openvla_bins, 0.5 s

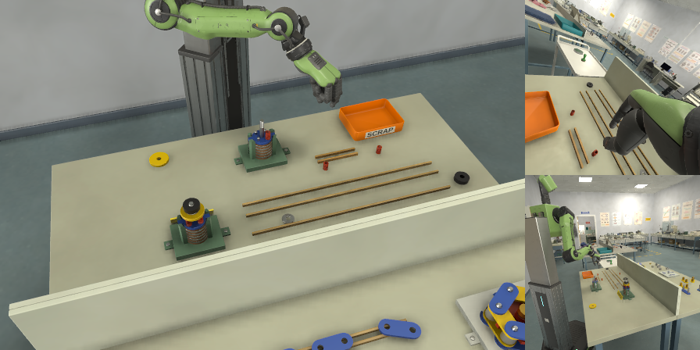R 161 -188 1215, 13 69 72, 78 37 -50, 9, tips 15 30 124, 15 64 126, 6 43 74, -10 40 66. Base. Camera 1749, -1 -69 -72

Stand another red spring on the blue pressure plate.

129 145 133 120 116 127 36 128 126 128 128 131 128 128 128 128 128 128 128 128 128 128
